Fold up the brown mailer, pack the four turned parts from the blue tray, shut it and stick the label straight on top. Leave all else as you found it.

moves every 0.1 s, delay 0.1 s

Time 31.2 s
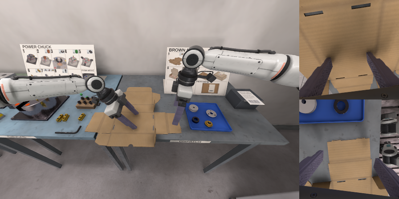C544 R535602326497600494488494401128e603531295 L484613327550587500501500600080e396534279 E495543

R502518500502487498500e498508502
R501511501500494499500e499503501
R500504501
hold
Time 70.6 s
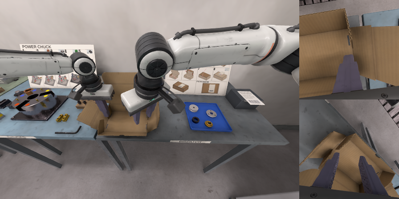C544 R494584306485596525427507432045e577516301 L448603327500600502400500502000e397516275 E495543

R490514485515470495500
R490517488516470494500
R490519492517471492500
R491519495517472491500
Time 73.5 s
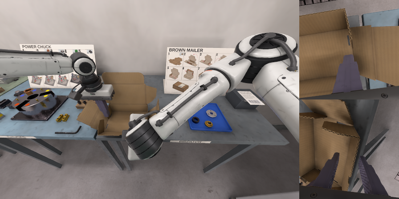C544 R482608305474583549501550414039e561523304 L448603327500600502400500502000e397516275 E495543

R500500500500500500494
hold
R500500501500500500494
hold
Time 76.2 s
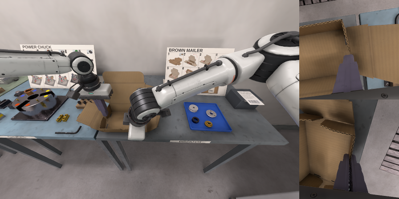C544 R482606309474594521500522402003e571523304 L446603328500600502400500502000e395517275 E495543

R500503505482500500500
R500504504483500500500
R500504502489500500500
hold
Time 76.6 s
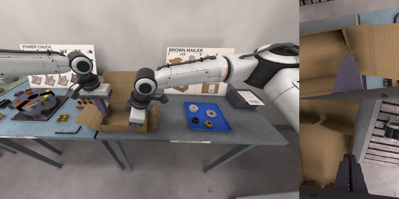C544 R482606311474597499500499400003e573529305 L446603328500600502400500502000e395517275 E495543

L498503499
L498504497
L498505495
L499505494
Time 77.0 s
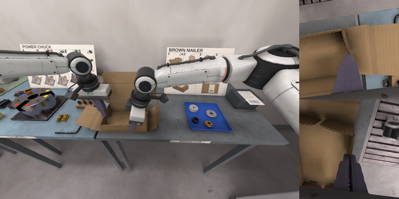C544 R482606311474597499500499400003e573529305 L445603328500600502400500502000e395517274 E495543

L499506495
hold
hold
R500504499499500500519 L499512496
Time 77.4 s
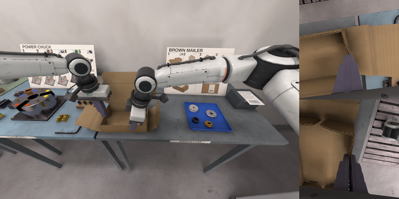C544 R482606311474596499501499400002e573529305 L445603327500600503400500502000e394517273 E495543

L499516494
L499517494
R500502499499500500517
R503490499499501500500
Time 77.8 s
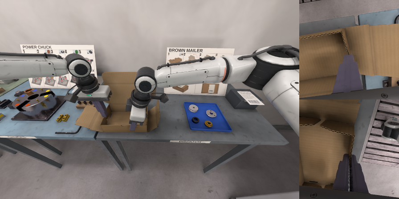C544 R482607311474597498501499400022e573529305 L445603328500600504400500502000e394517274 E495543

R506474502498504500500
R509468504495514500500e512482495
R510469507492524501500e514482494
R513472509491528502500e517486493
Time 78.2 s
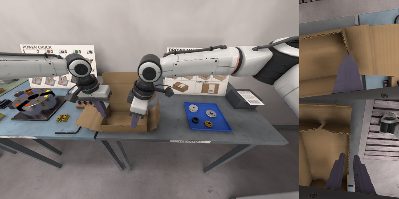C544 R486594312473596498480492402019e578523303 L445604328500600504400500502000e394517274 E495543

R517476511490528502500e520489492
R522482512490528501500
R526487512490528501500
R529491511491528501500
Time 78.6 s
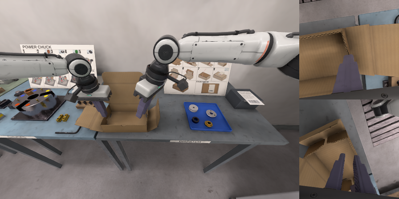C544 R495585316469595496441477423019e589519299 L445603328500600504400500502000e394517274 E495543

R530493512491528501500
R529495512490528501500
R529498513490528501500e525499486
R530502514491528501500e523500486
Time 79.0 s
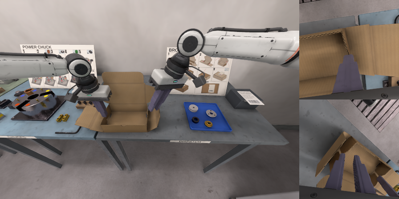C544 R507582321466594497417468454019e598519295 L445603328500600504400500502000e394517274 E495543

R529505514491527501500e521503487
R527510514492523501500e519505488
R524515513494518501500
R512523508496511500500
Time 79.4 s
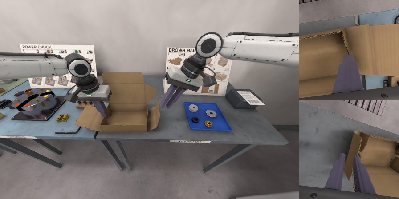C544 R521586327462593500407462496019e610522288 L445603328500600504400500502000e394517274 E495543

R501528504
R497519502
hold
R499501501
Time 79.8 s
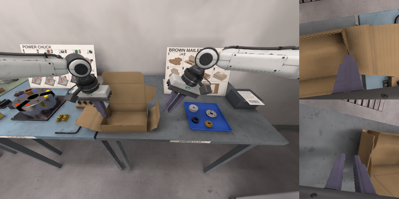C544 R522594328463593499407463500019e610525289 L445603328500600504400500502000e394517273 E495543

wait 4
R499501501
hold
hold
hold
R489498502500500496515
R479495502500499492526
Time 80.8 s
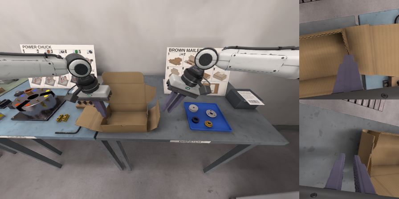C544 R521594328464593500407464500019e610525289 L445603328500600504400500502000e394517274 E495543

R475494501500499487500
R476494501500500484500
R476495501501500483500e445477516
R475497500501500484500
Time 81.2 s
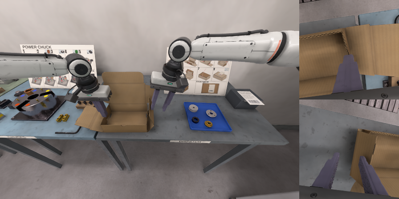C544 R509591328487599500401487498045e586515299 L445603328500600504400500502000e394517274 E495543

R475501500500500488500
R475505500500500492500
R478510501
R482513501
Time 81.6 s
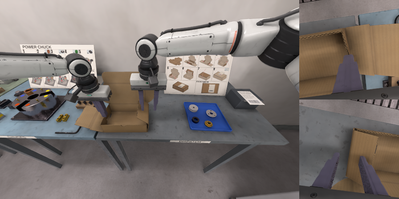C544 R499592328500600500400500499045e568513302 L445603328500600504400500502000e394517274 E495543

R489516501
R493516501
R496511501
hold
